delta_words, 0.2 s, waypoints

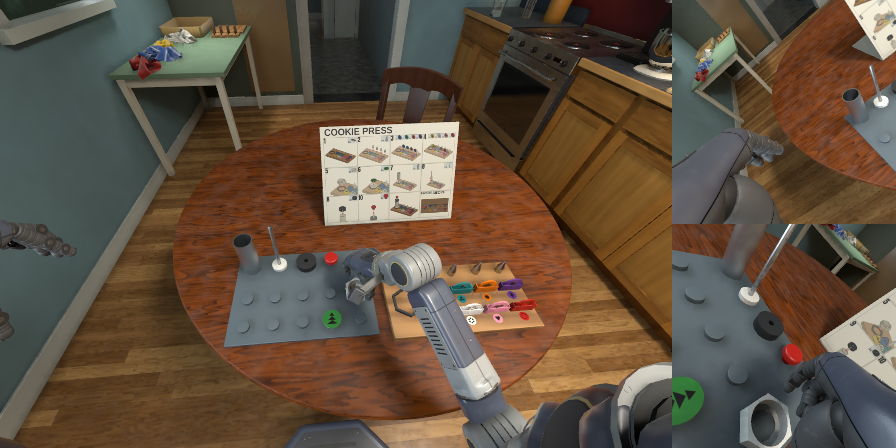R 55 588 348, -1 100 2, -57 -2 82, 45, tips 15 6 124, 15 88 126, 6 44 74, -10 40 66, -21 40 59. L -391 309 179, 0 100 0, 8 0 -100, 96, tips 15 12 123, 21 -106 124, 4 -106 125, -13 -107 122, -28 -104 102. Base. Camera 1391, 0 73 68, 100 0 0

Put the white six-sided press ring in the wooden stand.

R down 13 tipaway 0 open 1t500500500i500500500m500500500r500500499l500500500 L right 0 B500500500
